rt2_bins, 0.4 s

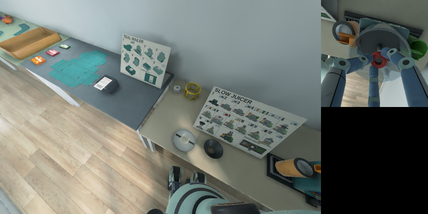R 194 -542 1039, 6 9 -99, -54 -83 -11, 22, tips 0 -12 146, 22 9 153, -19 9 150. Base. Camera 42 225 1462, 52 12 -85, 23 -97 0

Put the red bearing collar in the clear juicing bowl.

0 125 128 98 117 139 128 242 128 128 128 128 128 128 128 128 128 128 128 128
